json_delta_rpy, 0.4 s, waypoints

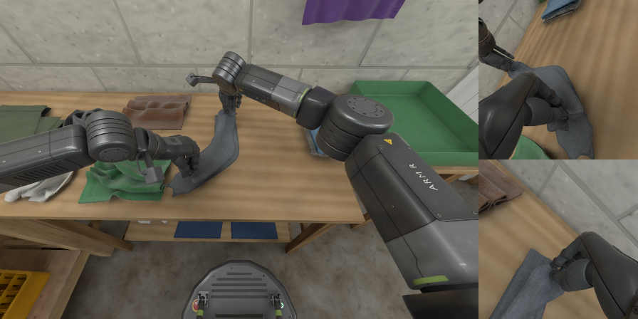R 683 49 847, 0 0 -100, 100 7 0, 0, tips 15 38 124, 22 51 126, 3 46 124, -12 46 122, -28 48 109. L 416 139 847, 0 0 -100, -67 74 0, 0, tips 15 -41 126, 22 -52 126, 4 -49 126, -12 -47 122, -27 -49 110. Base. Head 0 46. Camera 144 2 1272, 59 0 -81, 0 -100 0

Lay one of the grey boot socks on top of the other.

{"right": {"position": {"x": 0.9, "y": 14.3, "z": -26.4}, "rotation": {"roll": -0.1, "pitch": -0.2, "yaw": -0.2}, "thumb": {"thumb_x": 4.8, "thumb_y": 39.4, "thumb_z": -22.2}, "index": {"index_x": -3.5, "index_y": -25.1, "index_z": -12.8}, "middle": {"middle_x": 2.2, "middle_y": -7.3, "middle_z": -4.3}, "ring": {"ring_x": 0.0, "ring_y": 0.9, "ring_z": 0.0}, "little": {"little_x": 0.1, "little_y": 0.0, "little_z": 0.0}}, "left": {"position": {"x": -0.4, "y": 16.8, "z": -26.6}, "rotation": {"roll": 0.1, "pitch": 0.0, "yaw": -0.3}, "thumb": {"thumb_x": 6.7, "thumb_y": -46.5, "thumb_z": -25.5}, "index": {"index_x": -3.3, "index_y": 25.5, "index_z": -12.1}, "middle": {"middle_x": 2.0, "middle_y": 13.1, "middle_z": -7.3}, "ring": {"ring_x": 0.0, "ring_y": -0.2, "ring_z": 0.0}, "little": {"little_x": 0.3, "little_y": -0.7, "little_z": 0.0}}, "base": {"forward": -0.1, "left": 0.1, "turn_left": 0.0}, "head": {"pan": -0.2, "tilt": 0.0}}
